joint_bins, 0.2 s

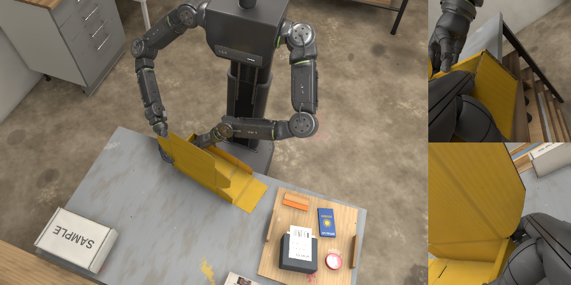R joints 10 50 -45 100 96 -8 28, 473 -131 936, 10 92 -37, 98 -16 -13, 68, tips 14 0 104, 17 80 105, 4 81 105, -10 82 102, -23 80 90. L joints 56 26 -103 103 30 -37 35, 376 -54 873, 2 -4 -100, -41 91 -4, 81, tips 13 10 103, 18 -88 105, 4 -87 106, -10 -90 102, -23 -87 86. Torso joints 856. Base. Camera 1042 275 2109, -49 -20 -85, -37 93 -1

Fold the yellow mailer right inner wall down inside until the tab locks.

117 117 143 122 140 121 101 170 127 128 128 128 128 128 128 127 128 128 127 128 128 128 128 128 128 128 128 128 128 128 255 128 128 128 128 128 128 128 127 128 128 128 128 128 128 128 128 128 128 128
